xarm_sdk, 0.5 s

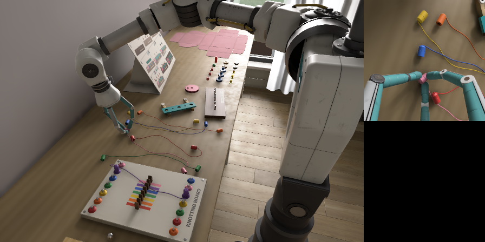R 595 -181 18, -16 -24 -96, -98 12 14, 11, tips 0 -12 199, 9 5 198, -11 7 199. Base. Camera 114 502 645, 28 -76 -59, -93 -36 1
arm.set_servo_cartesian([595.0, -181.1, 18.1, 171.8, -14.8, -95.0])
arm.set_gripper_position(53)
arm.move_thumb(0.0, -12.1, 198.7)
arm.move_index(9.1, 5.4, 198.2)
arm.move_middle(-10.7, 7.4, 199.0)
base.move(0.0, 0.0, 0.0)

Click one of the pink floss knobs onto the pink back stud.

arm.set_servo_cartesian([587.2, -190.3, 19.0, 185.0, 7.8, -95.7])
arm.set_gripper_position(0)
arm.move_thumb(0.0, -6.8, 197.1)
arm.move_index(3.5, 2.3, 196.1)
arm.move_middle(-3.2, 1.9, 196.2)
